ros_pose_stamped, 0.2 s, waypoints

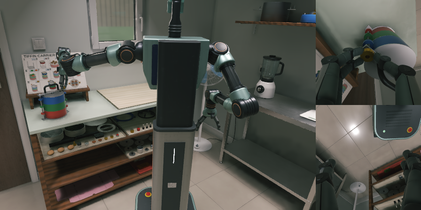R 162 -267 794, 0 0 -100, 0 100 0, 126, tips 0 -75 146, 12 74 147, -12 74 147. L 407 716 996, -1 16 -99, -100 -4 0, 17, tips 0 18 144, 12 -17 146, -12 -16 146. Base. Camera -1075 155 1465, 92 -7 -38, -6 -100 3
right_pose: {position: {x: 0.1616, y: -0.2670, z: 0.7944}, orientation: {x: 0.000, y: -1.000, z: 0.000, w: 0.001}}
right_gripper: {position: 0.1261}
right_thumb: {thumb_x: 0.0000, thumb_y: -0.0749, thumb_z: 0.1456}
right_index: {index_x: 0.0115, index_y: 0.0737, index_z: 0.1467}
right_middle: {middle_x: -0.0115, middle_y: 0.0737, middle_z: 0.1467}
left_pose: {position: {x: 0.4066, y: 0.7164, z: 0.9957}, orientation: {x: -0.718, y: 0.691, z: 0.059, w: 0.057}}
left_gripper: {position: 0.0170}
left_thumb: {thumb_x: 0.0000, thumb_y: 0.0175, thumb_z: 0.1445}
left_index: {index_x: 0.0115, index_y: -0.0170, index_z: 0.1457}
left_middle: {middle_x: -0.0115, middle_y: -0.0161, middle_z: 0.1457}
base: {forward: 0.0000, left: 0.0000, turn_left: 0.000}

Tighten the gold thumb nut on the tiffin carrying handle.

right_pose: {position: {x: 0.1614, y: -0.2670, z: 0.7944}, orientation: {x: 0.000, y: -1.000, z: 0.000, w: 0.001}}
right_index: {index_x: 0.0115, index_y: 0.0736, index_z: 0.1468}
right_middle: {middle_x: -0.0115, middle_y: 0.0736, middle_z: 0.1468}
left_pose: {position: {x: 0.4061, y: 0.7171, z: 0.9973}, orientation: {x: -0.650, y: 0.756, z: 0.053, w: 0.062}}
left_gripper: {position: 0.0017}
left_thumb: {thumb_x: 0.0000, thumb_y: 0.0040, thumb_z: 0.1395}
left_index: {index_x: 0.0115, index_y: -0.0063, index_z: 0.1421}
left_middle: {middle_x: -0.0115, middle_y: -0.0055, middle_z: 0.1421}
